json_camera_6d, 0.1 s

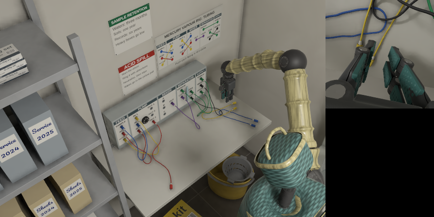R 400 -72 2084, 10 69 72, -56 -55 62, 26. Base. Camera 1539, -7 -70 -71
{"arm": {"position": [0.400, -0.072, 2.084], "rotation": [-0.822, 0.466, -0.329, -0.560, -0.553, 0.616], "gripper": 0.026}, "base": [0.000, 0.000, 0.000]}

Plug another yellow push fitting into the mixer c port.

{"arm": {"position": [0.423, -0.060, 2.106], "rotation": [-0.887, 0.396, -0.238, -0.448, -0.608, 0.655], "gripper": 0.026}, "base": [0.000, 0.000, 0.000]}
